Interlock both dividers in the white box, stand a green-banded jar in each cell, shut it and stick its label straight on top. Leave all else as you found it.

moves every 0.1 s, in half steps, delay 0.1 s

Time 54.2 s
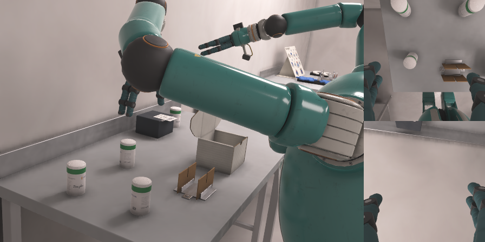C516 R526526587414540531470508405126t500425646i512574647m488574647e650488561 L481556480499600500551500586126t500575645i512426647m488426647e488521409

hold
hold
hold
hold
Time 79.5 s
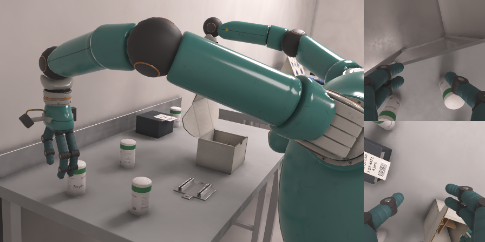C516 R528568609500600500600500496063t500459645i512540647m488539646e599516582 L436589452500600500433500574063t500541646i512461647m488460647e490513404

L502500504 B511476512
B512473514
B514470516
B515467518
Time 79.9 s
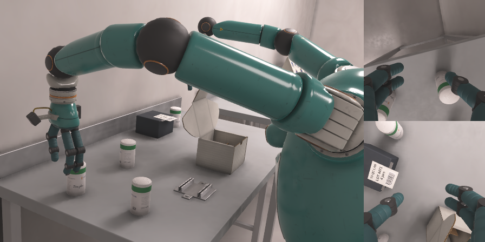C516 R524569618500600500600500500063t500459645i512540647m488539646e595516592 L437589458500600500430500571063t500541646i512461647m488460647e493513411

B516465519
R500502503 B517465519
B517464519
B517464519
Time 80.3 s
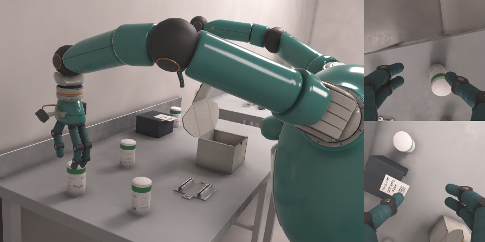C516 R516569630500600500600500506063t500459645i512540647m488539646e589516608 L439589465500600500426500567063t500541646i512461647m488460647e497513421

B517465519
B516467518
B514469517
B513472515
